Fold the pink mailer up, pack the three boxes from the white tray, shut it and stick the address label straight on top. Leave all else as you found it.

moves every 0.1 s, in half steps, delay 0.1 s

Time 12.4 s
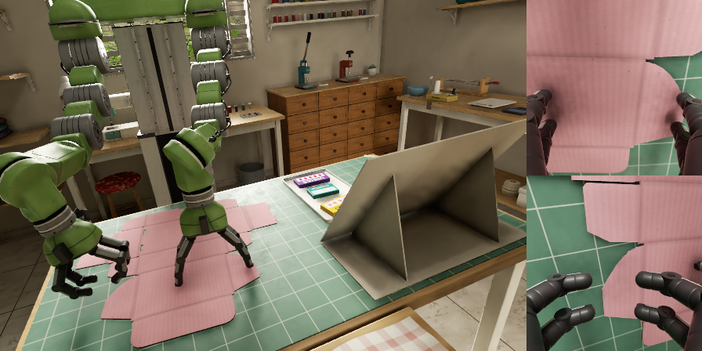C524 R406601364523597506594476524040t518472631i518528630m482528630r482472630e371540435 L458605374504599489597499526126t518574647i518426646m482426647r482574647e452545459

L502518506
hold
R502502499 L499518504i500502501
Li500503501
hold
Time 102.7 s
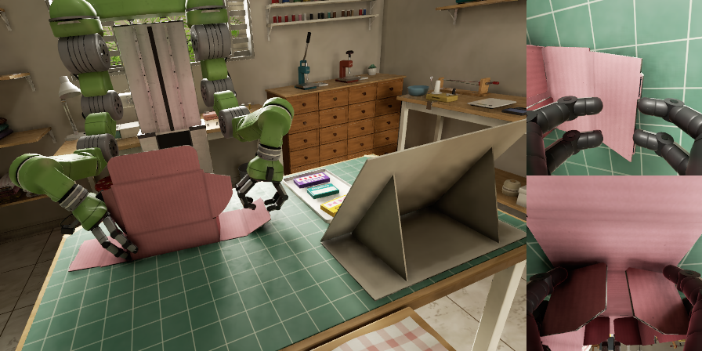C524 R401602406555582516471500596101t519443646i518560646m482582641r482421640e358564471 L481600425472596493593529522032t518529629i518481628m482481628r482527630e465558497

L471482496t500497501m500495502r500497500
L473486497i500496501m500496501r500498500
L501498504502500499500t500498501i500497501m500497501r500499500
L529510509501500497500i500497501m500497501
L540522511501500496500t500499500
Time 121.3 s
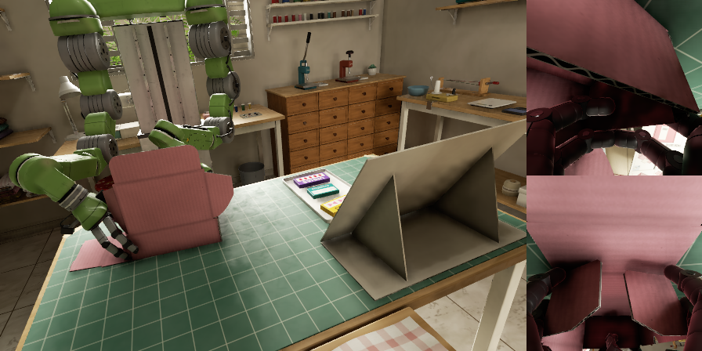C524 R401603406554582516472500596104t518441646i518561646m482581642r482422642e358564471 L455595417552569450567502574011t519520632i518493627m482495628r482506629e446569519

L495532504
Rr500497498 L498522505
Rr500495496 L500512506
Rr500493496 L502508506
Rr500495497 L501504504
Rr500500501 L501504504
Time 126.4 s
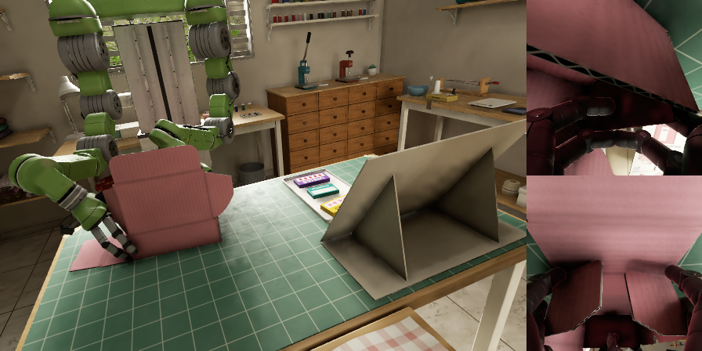C524 R401603406555582516472500596104t518442646i518562646m482581642r482416642e358564471 L455595418552570451568502574011t519520633i518493628m482495628r482506628e446570519

L501502504
Rr500501500
Rr500501500
hold
Rr500502500 L501504504
L502510506
L503516508
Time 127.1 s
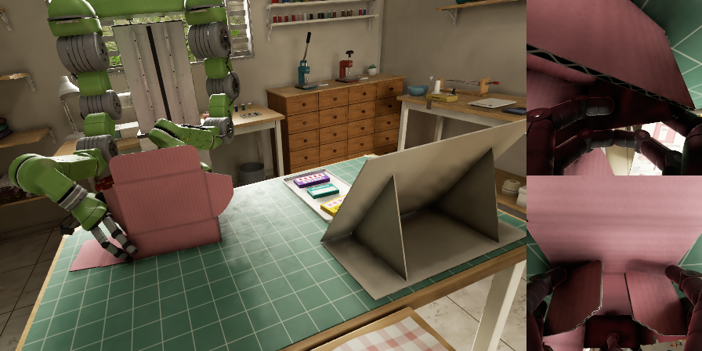C524 R401603406555582516472500596104t518442646i518562646m482581641r482416641e358564471 L455595418552570452567501574011t519519633i518492628m482494628r482506629e446570519

L500522506
Rr500503503 L498528507
Rr500505504 L498534507504498501500
L496538506
Rr500506504
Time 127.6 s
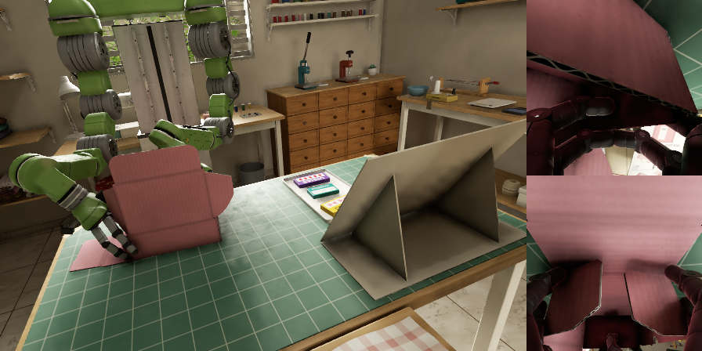C524 R401602406555582516471500596104t519441646i518561646m482581642r482415642e358564471 L455595418553569451567502574011t519519633i518492627m482494628r482506629e446570519

Rr500507504
Rr500509505
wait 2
Rr500495497
Rr500492495
Rr500490494
hold
Ri500504500r500500499
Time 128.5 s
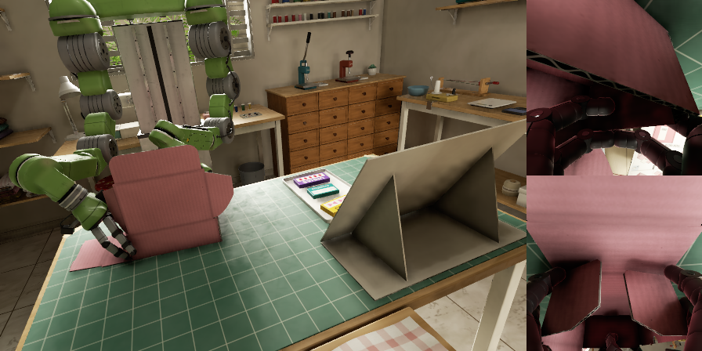C524 R401602406555582516471500596104t519441646i518561646m482580642r482409638e358564471 L455595418552569450567502574011t519519633i518493627m482495627r482506628e446570519

Rr500505503
hold
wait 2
L499526509
L501514508506500500500
L503506508506506500500
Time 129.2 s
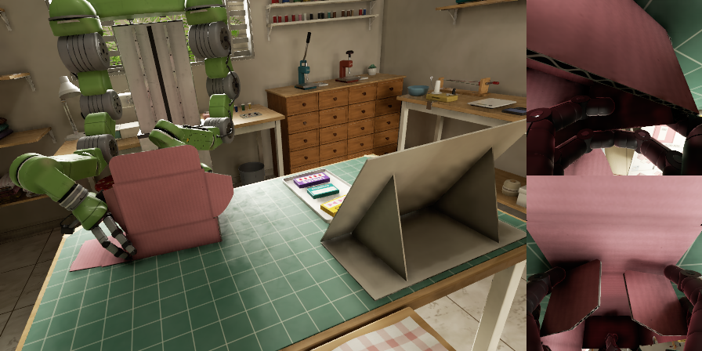C524 R401602406554582516471500596104t519441646i518561646m482580642r482410638e358564471 L455595418552570451567502574011t519519633i518492628m482494628r482506628e446570519

L503498508504514499500
Rr500501501 L502496506501522497500
L501494502499524498500
L500496500500522500500
Rr500501501 L502500499500516500500
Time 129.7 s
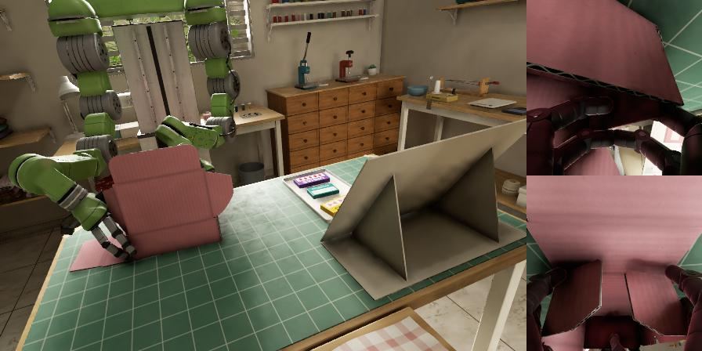C524 R401603406555582516471500596104t518442646i518562646m482581641r482410639e358564471 L455594418545571445577501564009t519516632i518491629m482494628r482506629e448570524

Rr500502501 L502506499502510499500
Rr500503502 L500512500
L498516501t500494496i500511493m500508496
L498520501
L498526501502500499500
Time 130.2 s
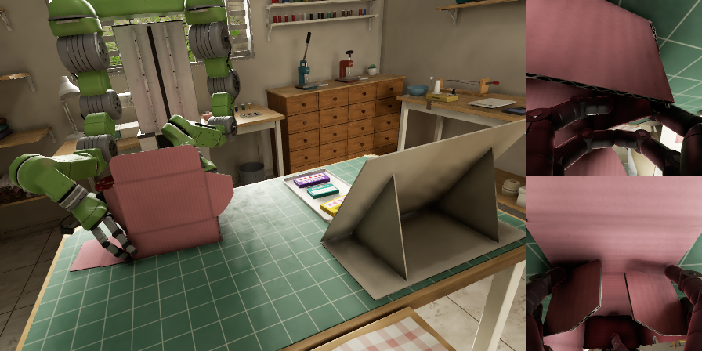C524 R401602406555582516471500596104t519441646i518562646m482581641r482411640e358564471 L455595418540570441582501557008t519515631i518491629m482495628r482506629e449570526

L498530501
L499530503t500493496i500510496m500507497
Rr500501501 L499532503
hold
Rr500500499
Rr500497498
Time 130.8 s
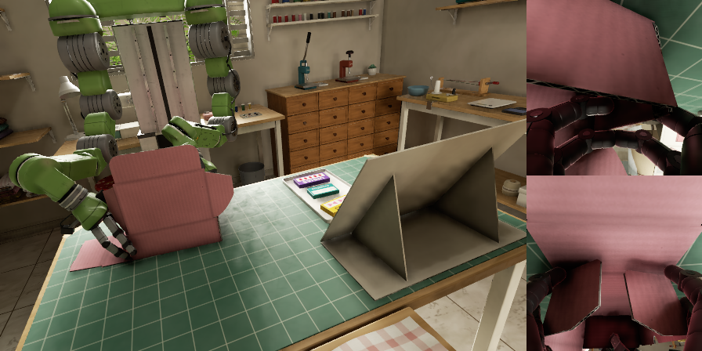C524 R401602406555582516471500596104t519441646i518561646m482580642r482410639e358564471 L455595418540569440582502557008t519516631i518492629m482496628r482507628e449571527

Rr500496497
Rr500499499 L499530503t500495497i500507497m500505498r500493497
L499524503t500498499i500503499m500502499r500497499
Rr500501501 L501516502t500501500i500499500m500499500r500500501
L501510504t500501500r500501500
Rr500499499 L501504504t500502500i500498500m500497501r500501500
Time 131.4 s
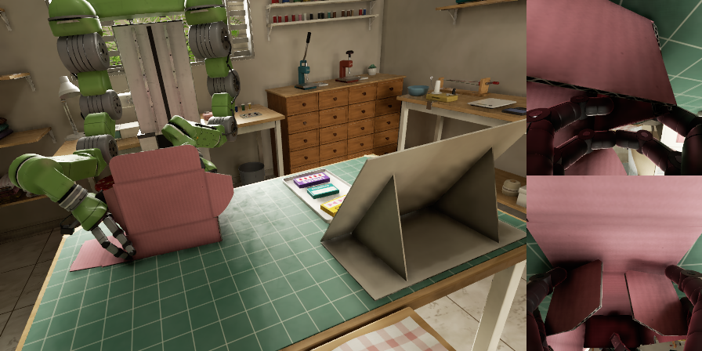C524 R401602406555582516471500596104t519442646i518562646m482581641r482407637e358564471 L455595418540570441582501557010t519517631i518491628m482495627r482508629e449571526

L501502502t500503500i500498500m500497501r500502499
L501500502t500505500i500493501m500491502r500507500
L498498501t500505500i500490501m500483503r500511501
L498496501503506501500t499502500m500480504
L497494499510522505500t499499499i500495501m500482503r500507501
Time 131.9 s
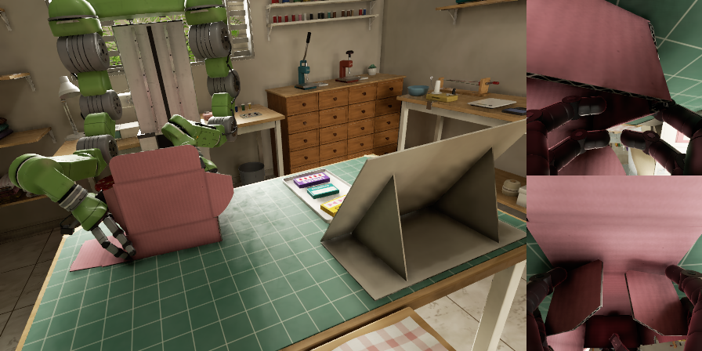C524 R401602406555582516471500596104t518442646i518562646m482581641r482407637e358564471 L455594418540571442582500557024t519523631i518483629m482485628r482516629e449570526

L499492496520534510500m500493502r500503501
L496498495530538513500t500499500i500499501m500502501
L496508495535534515500m500505500
L497518497542522517500
L500526500548512515500i500499500
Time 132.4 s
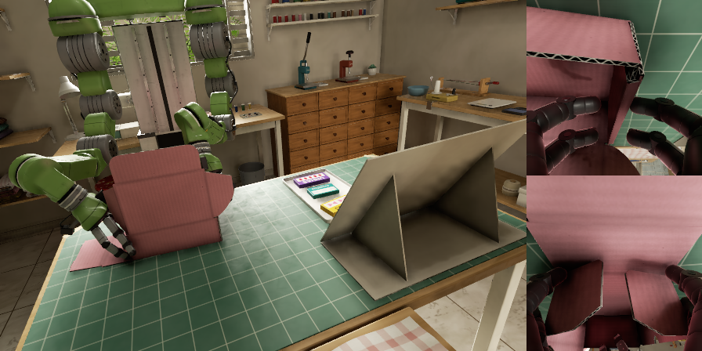C524 R401602406555582516471500596104t518442646i518562646m482581641r482407637e358564471 L453595418516587453595499531026t518521631i518480631m482477631r482521631e449568521

Re500508506 L501528502550510514500e504460416
L498528501550508514500m500501500
L501528502545506514500
L501526502538506512500
L501516502524504506500
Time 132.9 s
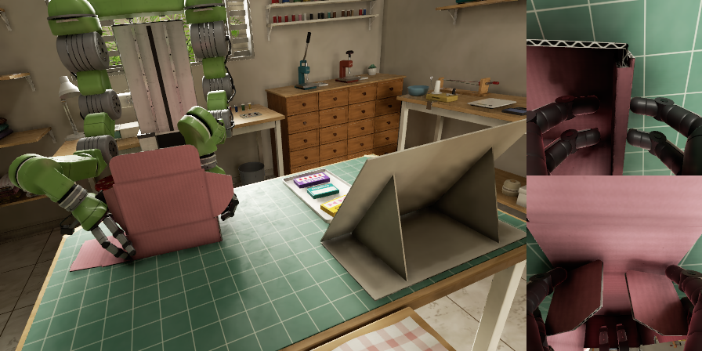C524 R401603406555582516471500596104t518442646i518562646m482581641r482407637e358565471 L453603419502600493597500524027t518521631i518479631m482479631r482521631e450559500

hold
hold
hold
Lt500495500i500505500m500505500r500495500
hold
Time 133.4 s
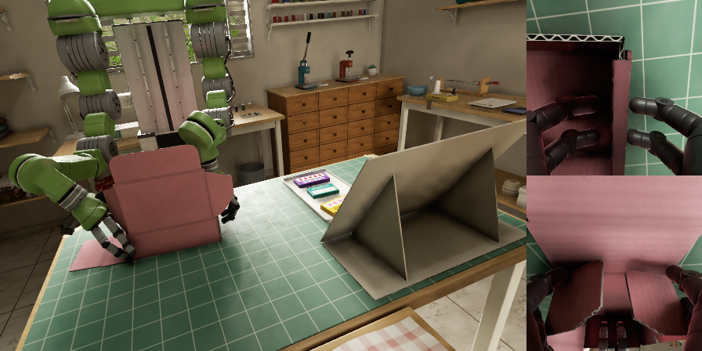C524 R401602406555582516471500596104t518442646i518562646m482581641r482407637e358565471 L453605419500600500597500522027t518521631i518479631m482479631r482521631e450556495

Li500505500m500505500r500495500
Lt500497500i500505500m500505500r500495500
Lt500497500i500505500m500505500r500495500
Lt500497500i500505500m500505500r500495500
Lt500497500i500505500m500505500r500500499
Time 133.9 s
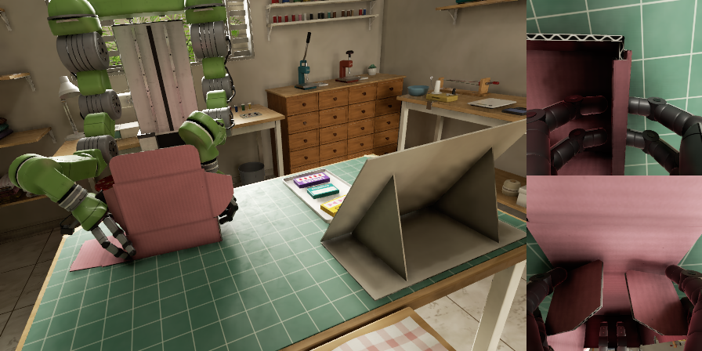C524 R401602406555582516471500596104t518442646i518562646m482581641r482407637e358565471 L453605419500600500597500523012t518515631i518487631m482487631r482514631e450556495

Lt500496500i500505500m500505500
Lt500501500i500505500m500505500r500501500
L500502500t500498498i500504498m500504498r500495498
Lt500492494i500511492m500511492r500486493
Lt500486491i500517487m500517487r500479487
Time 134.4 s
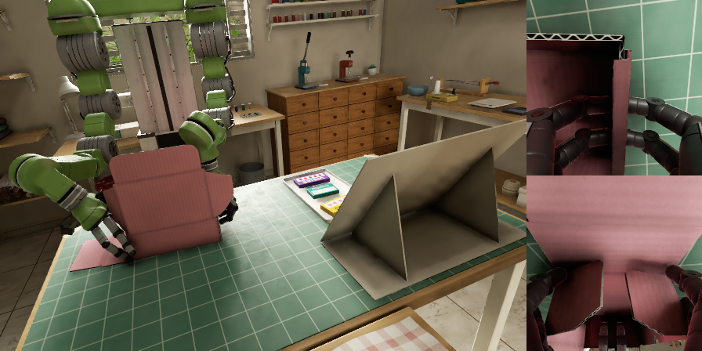C524 R401602406555582516471500596104t518442646i518562646m482581641r482407637e358565471 L453605419500600500597500522006t518514631i518491631m482492631r482514631e450556495

Lt500486491i500519486m500519486r500479486
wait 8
L500502500
L500504500
hold
L500508500
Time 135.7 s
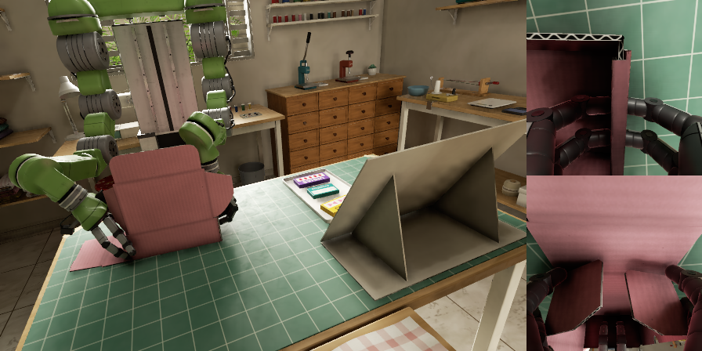C524 R401602406555582516471500596104t518442646i518562646m482581641r482407637e358565471 L453605419500600500597500523004t518512630i518492630m482492630r482512630e450557495

hold
L500510500
Rr500501501
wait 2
L501506502t500493496i500510494m500510494r500489494
L501502502t500500499i500501500m500501500r500499500
L501500502t500501500i500499500m500499500r500501500
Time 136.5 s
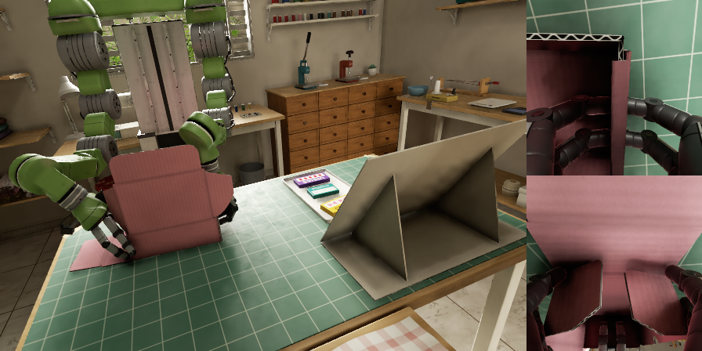C524 R401602406555582516471500596104t518442646i518562646m482581642r482407637e358565471 L453605419500600500597500523004t518512630i518492630m482492630r482512630e450557494

L501498502t500502500i500498500m500498500r500502500
Lt500502500i500498500m500498500r500502500
L500498500t500503500i500498500m500498500r500503500
L500492500t500508500i500489500m500489500r500508500
L500486500t500507501i500486500m500486499
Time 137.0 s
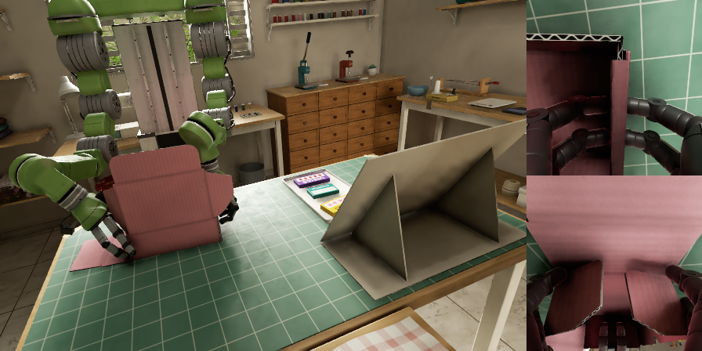C524 R401603406555582516471500596104t518442646i518562646m482581642r482407637e358565471 L453605419500600500597500522011t518515630i518488630m482489630r482515630e450557495

L501480502i500486499m500486499
L501476502i500491499m500490499
L501476502t500501500
L500480500i500499500m500501500
Li500502500m500505501
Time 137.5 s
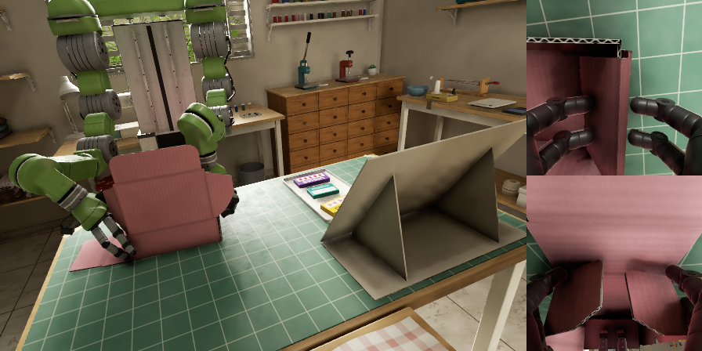C524 R401603406555582516471500596104t518442646i518562646m482581642r482407637e358565471 L453600419500600500597500523035t518522631i518471630m482472630r482522630e450554494

L500496500i500504500m500506501
Li500505501m500506501
Li500504501m500506500
Lm500506499
Li500502500
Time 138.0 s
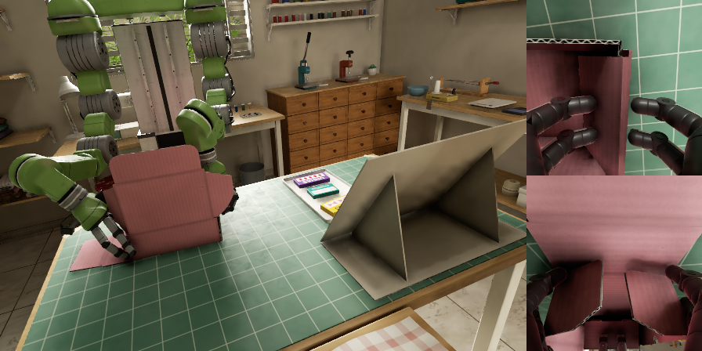C524 R401602406555582516471500596104t518442646i518562646m482581642r482407637e358565471 L453598419500600500597500522031t518523631i518476631m482475632r482522630e450554494

Lm500505498
hold
hold
Lm500500499r500500501
Lt500505505i500495505m500495505r500505506
Lt500515512i500481514m500480514r500520514
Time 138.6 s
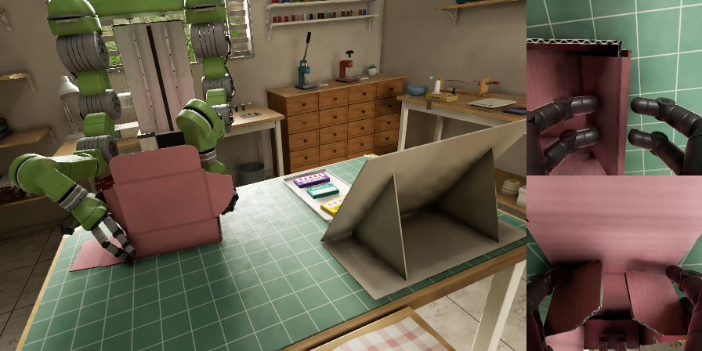C524 R401602406555582516471500596104t518442646i518562646m482581642r482407637e358565471 L453598419500600500597500522029t518523631i518477631m482477631r482522630e450554494

Lt500534516i500462516m500462516r500538516
Lt500543511i500458510m500458510r500542510
Lt500533504i500472503m500472503r500528503
Lt500518499i500484499m500484499r500516499
hold
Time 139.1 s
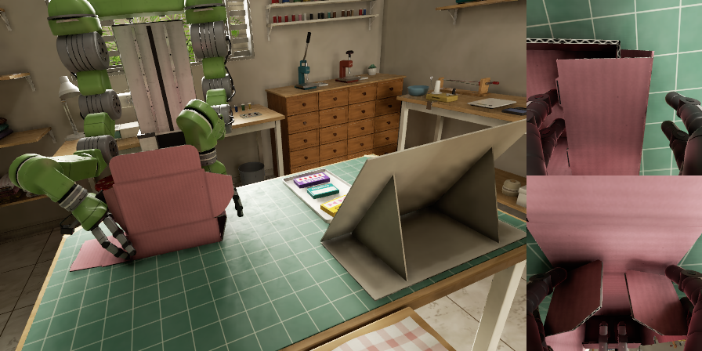C524 R401603406555582516471500596104t518442646i518562646m482581642r482407637e358565471 L453598419500600500597500523119t518568648i518433648m482433648r482567648e450554494

hold
L518526502502500493500
L531550504502500489500
L525552504501500491500
R502516506 L510538503
